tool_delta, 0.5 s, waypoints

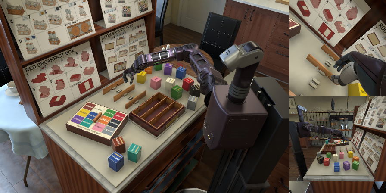R -71 872 1185, 0 100 -1, -77 0 63, 18, tips 13 24 104, 20 55 105, 5 54 105, -9 34 55, -18 32 50. Base. Camera 994, 2 64 77, 100 -3 0

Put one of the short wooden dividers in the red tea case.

R514526530500499504500t500501500i500500500m500500500r500500500l500500500 B500500500
